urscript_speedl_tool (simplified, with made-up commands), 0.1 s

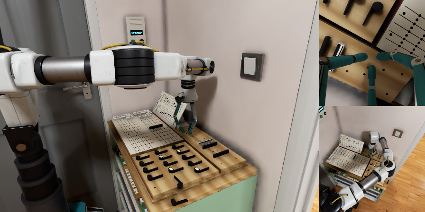R 108 403 769, -1 100 -1, -40 1 92, 20, tips 0 -16 199, 14 8 200, -14 8 199. Base. Camera 1249, -2 34 94, 100 5 0

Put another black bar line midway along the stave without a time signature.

speedl(in_tool([-0.086, -0.180, 0.014, 0.00, 0.00, 0.00]), a=5)
rq_move(226)
set_thumb([0.000, 0.000, 0.000])
set_index([0.000, 0.000, 0.000])
set_middle([0.000, 0.000, 0.000])
set_base([0.000, 0.000, 0.00])
